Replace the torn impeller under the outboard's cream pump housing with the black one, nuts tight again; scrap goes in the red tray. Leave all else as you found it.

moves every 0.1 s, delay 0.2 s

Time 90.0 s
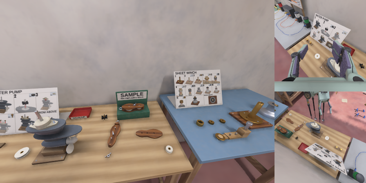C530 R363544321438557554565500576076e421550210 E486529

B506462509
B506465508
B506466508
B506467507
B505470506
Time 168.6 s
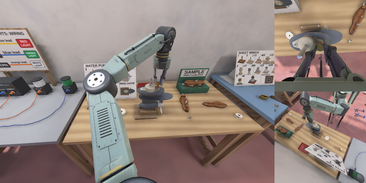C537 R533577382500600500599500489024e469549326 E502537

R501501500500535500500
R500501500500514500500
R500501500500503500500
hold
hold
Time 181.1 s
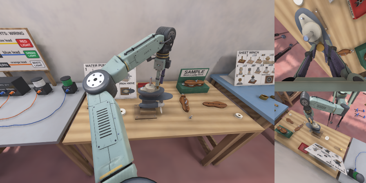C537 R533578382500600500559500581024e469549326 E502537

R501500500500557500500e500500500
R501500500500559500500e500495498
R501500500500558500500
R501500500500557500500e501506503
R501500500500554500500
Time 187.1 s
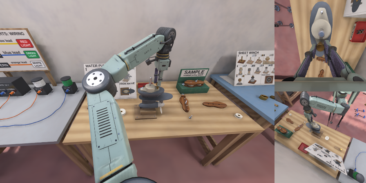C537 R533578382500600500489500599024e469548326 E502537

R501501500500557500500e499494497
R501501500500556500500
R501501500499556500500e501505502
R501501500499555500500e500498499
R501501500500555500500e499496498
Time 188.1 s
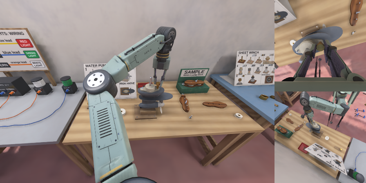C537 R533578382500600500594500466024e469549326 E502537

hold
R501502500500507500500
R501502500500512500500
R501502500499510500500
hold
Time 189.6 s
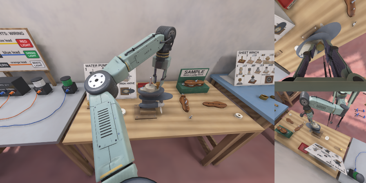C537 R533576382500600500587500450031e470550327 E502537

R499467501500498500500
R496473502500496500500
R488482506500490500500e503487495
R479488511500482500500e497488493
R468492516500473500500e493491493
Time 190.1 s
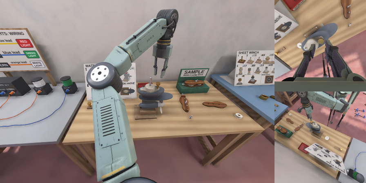C537 R531562382500600500589500454031e475542325 E502537

R461495520501466500500e491494493
R456498520501463500500e490496494
R453501519500461500500e489498494
R452504517500461500500
R452507516500461501500
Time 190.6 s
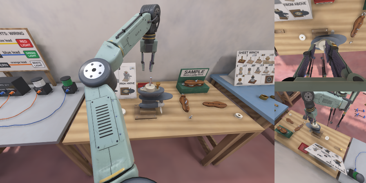C537 R513559391501600500600499508031e471538322 E502537

R452511514500461501500
R452514512500461501500e485504494
R450518510500461501500e482505492
R451519508501462500500
R450523506501461500500
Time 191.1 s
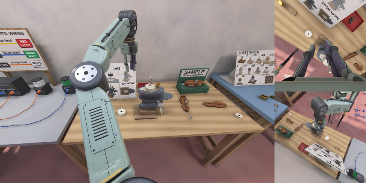C537 R489563398500600500575500567031e465540320 E502537

R452524505500461500500
R452527503500461500500e480511492
R453528502500463501500e482509492
R452531499500463501500
R454532498500463500500
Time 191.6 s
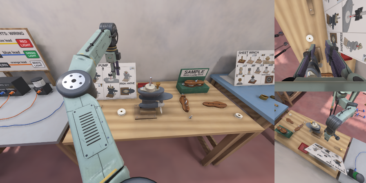C537 R464575401501600500514500599031e455545317 E502537

R456532496500464500500
R457533495500464500500
R458535493501464501500e479514488
R458536492501464501500e480514487
R459536490500465500500e482516486
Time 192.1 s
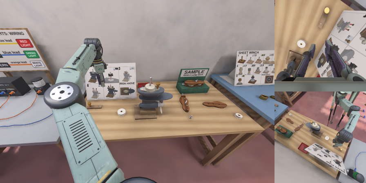C537 R440592400500600500450500587031e445553312 E502537

R461536489500466500500e483518487
R465535488500468500500e484516488
R468533488500471500500e486516488
R473527490500476500500e490512491
R479522492500481500500
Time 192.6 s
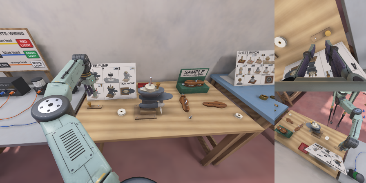C537 R418612394500600500407500536031e435562306 E502537

R487513495500488501500
R493508497500493501500
R497504499
R498502499500499500500
hold
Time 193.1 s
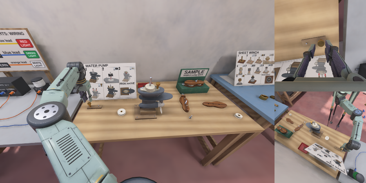C537 R410621390500600500401500511031e432566303 E502537

hold
hold
R501504501500500500504
R501509501
R500514501
R499514500
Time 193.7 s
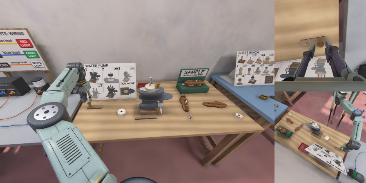C537 R410622390500600500400500510034e432567303 E502537

R500512500
R500509500
R500505500
hold
hold
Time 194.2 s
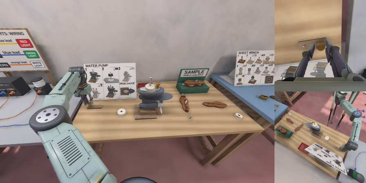C537 R410629390500600500400500510035e431570303 E502537

R500500500500500500466
hold
hold
hold
hold
hold
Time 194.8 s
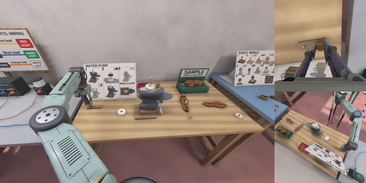C537 R410629390500600500400500510025e431571303 E502537

hold
hold
hold
R500497500
R500494499
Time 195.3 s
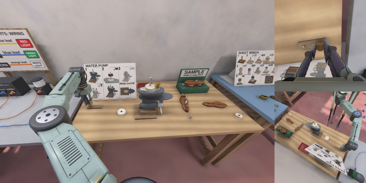C537 R410629390500600500400500510024e431571303 E502537

R500490499
R500487500
R500483500
R500482500e503489500
R500486500e503489500
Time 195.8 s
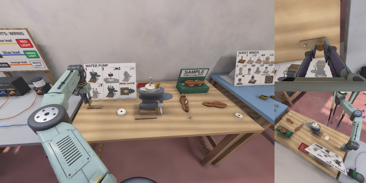C537 R410624390500600500400500510024e431569303 E502537

R500490500
hold
hold
hold
R505496500501496500500
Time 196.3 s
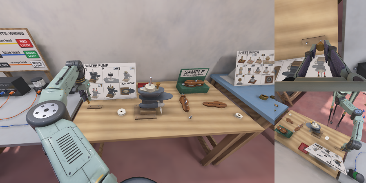C537 R410619390500600500400500510024e432565303 E502537

R512492499501492500500
R524485498500486500500
R534480496500480499500
R543475496500474499500
R546473494499471499500e501481493
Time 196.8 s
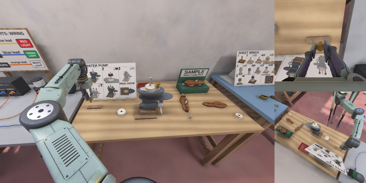C537 R417615390500600501400500495024e431563301 E502537

R548472494499471499500e505477497
R550471495500470499500e506477498
R550472495500470499500e508479500
R550471495500470499500e510478502
R550472494499470499500e513478504
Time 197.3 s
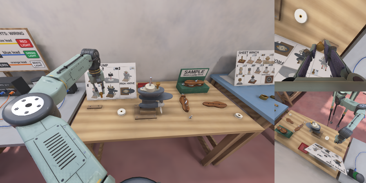C537 R441601387500600501416500446024e431553297 E502537

R549472494499470499500e515478505
R550471495500470499500e515484508
R550471495500470500500e515489510
R548472495500471499500e517487510
R549472495500470499500e519488512
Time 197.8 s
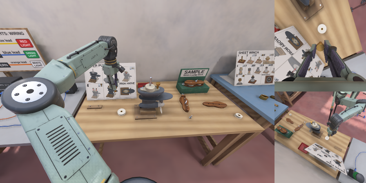C537 R467585384500600501456501410024e438542299 E502537

R549472495500470499500e520490514
R549472495499470500500e523488514
R545474495499472500500e523492515
R541476495500475500500e522493513
R535480496500478499500e520490509
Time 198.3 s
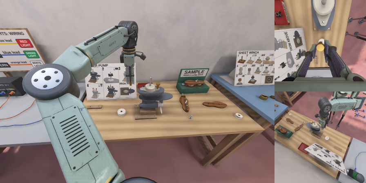C537 R493571382500600500509500400024e448536306 E502537

R528484497500483499500
R518490498500489500500
R510495499500494500500
R505497500500497500500
hold
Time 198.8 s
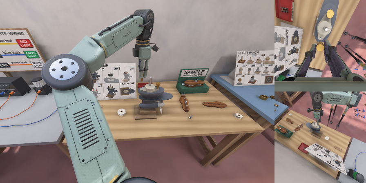C537 R507563380500600500538500407024e458531310 E502537

R501499500500499500500
R500500500
hold
hold
R500502500500499500500
R500504500500496500500
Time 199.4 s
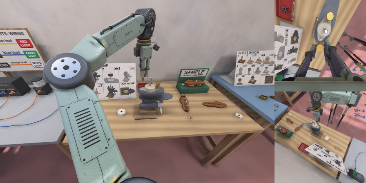C537 R509562380500600500541500409024e459531311 E502537

R500506500500492500500
R500508500500489500500
R499514500500490500500
R499520500500493500500
R500521501e494505499
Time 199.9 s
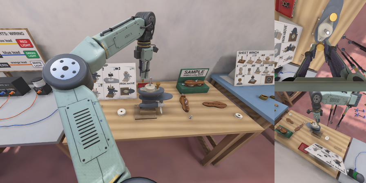C537 R509565380500600500550500414024e458531310 E502537

R500517500
R500513500
R500510500
R500509500
R500508500
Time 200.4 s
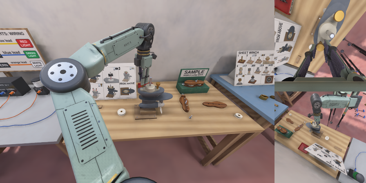C537 R508575380500600500556500417024e455534310 E502537

R500505500
hold
hold
R500500501501508500500
R500500501501518500500
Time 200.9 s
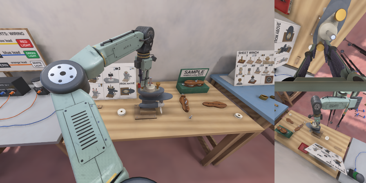C537 R509577380500600500555500417024e454535311 E502537

R500501501501534500500e498508504
R500501501501548500500
R500501501500556500500e498513506
R500501501500557500500
R500501501501558500500
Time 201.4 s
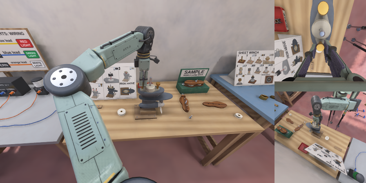C537 R509577380500600500504500400024e453539312 E502537

R500501501500558500500e499512506
R500501501500558500500
R500501500501557500500
R500501500501556500500e500511506
R500501501500558500500e500502501
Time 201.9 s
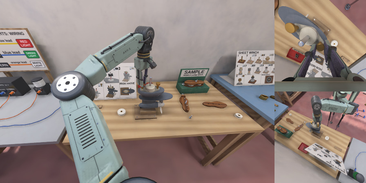C537 R509577380500600500416500445024e453545315 E502537

R500501501500557500500e500496498
R500501501500557500500
R500501501500558500500e500504502
R500501501501556500500e499497498
R500501501501557500500e499498499
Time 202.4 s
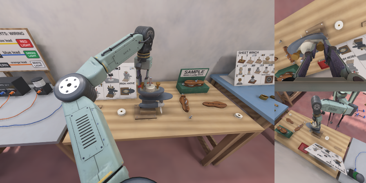C537 R509577380500600500410500544024e453548317 E502537

R500501501501556500500e500502501
R500501501501557500500e500498499
R500501501501557500500e500499500
R500501501501557500500
R500501501501556500500e499499499
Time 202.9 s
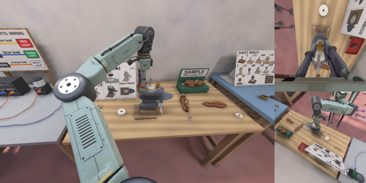C537 R509577380500600500492500600024e453547316 E502537

R500501501501556500500e500497499
R500501501501556500500e500502501
R500501501501558500500e499498499
R500501501501558500500e499497498
R500501501501557500500
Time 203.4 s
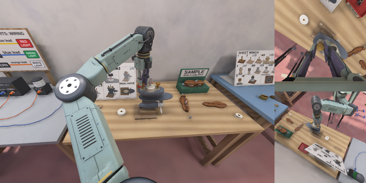C537 R509577380500600500580500559024e453548317 E502537

R500501501501557500500e500509504
R500501501500556500500e499502500
R500501501500553500500e500497499
R500501501501533500500
R500501501500513500500
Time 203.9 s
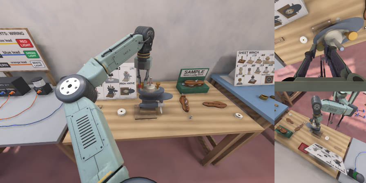C537 R509577380500600500592500462024e453549317 E502537

hold
hold
R500501501500492500515e499496497
R500501501500481500506
R500501500500464500500
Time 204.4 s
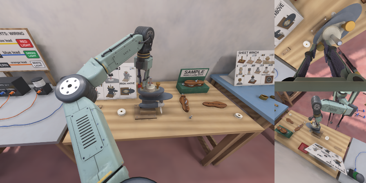C537 R509577380500600500583500444024e453549317 E502537

R500500500500450500500e499490494
R500499500500445500500
R500499500500443500500e500486493
R500500500501443500500
R500500500500443500500e501486493
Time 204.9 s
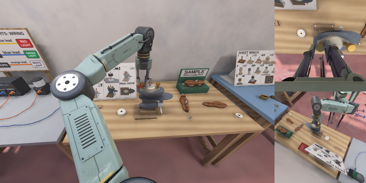C537 R509577380500600500598500518030e453545315 E502537

R501500500500442499500
R500500500500442500500
R500500500500442500500e500497497
R500500500500442500500
R500500500500442499500e499502500
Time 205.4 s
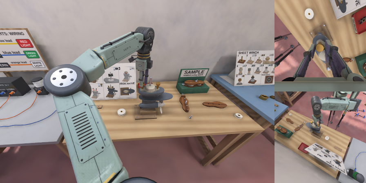C537 R509578380500600500543500590030e453539312 E502537

R500499500500442500500
R500500500500442500500e499503501
R500500500500442500500
R500500500500443499500e499502500
R500500500500442500500
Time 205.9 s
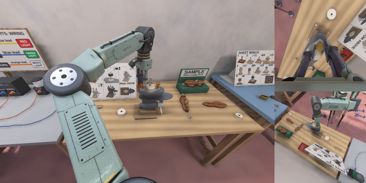C537 R509577380500600501435500576030e454538312 E502537

R500500500500442500500e500499499
R500500500500442500500e499502501
R500500500500443499500
R500500500500441500500e499502500
R500500500500441500500
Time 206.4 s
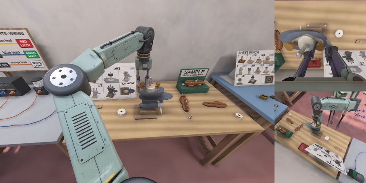C537 R509577380500600501401500483030e453538312 E502537

R500500500500442500500e500501500
R499500500500443500500
R500500500500446499500
R500500500500465499500
R500500500500487500500
